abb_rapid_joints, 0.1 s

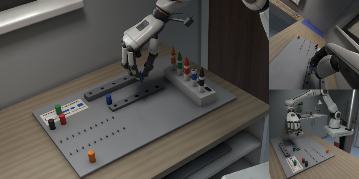R joints -9 31 83 -112 -82 99, 629 250 139, 0 8 -100, -9 99 8, 5, tips 21 51 176, 33 78 178, 9 77 178, -14 58 90, -30 57 81. Torso joints 509. Base. Camera -476 557 858, 80 -20 -56, -30 -95 -9
MoveAbsJ [-9.3,31.2,82.9,-111.7,-81.7,99.2], vmax, fine, tool0;
g_MoveTo 5.2;
Set_thumb [21.3,51.1,176.3];
Set_index [33.4,78.4,178.0];
Set_middle [9.3,76.7,178.2];
Set_ring [-13.8,57.9,89.8];
Set_little [-29.8,56.6,81.0];
Set_torso [509.5];
Set_base [0.0,0.0,0.0];

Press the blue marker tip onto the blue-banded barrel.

MoveAbsJ [-4.6,28.8,85.0,-111.3,-86.3,98.4], vmax, fine, tool0;
g_MoveTo 2.0;
Set_thumb [21.2,53.1,176.1];
Set_index [33.8,77.5,178.3];
Set_middle [9.1,75.7,177.7];
Set_ring [-13.9,58.1,89.6];
Set_little [-29.8,56.4,81.2];
Set_base [-0.1,-0.1,0.0];
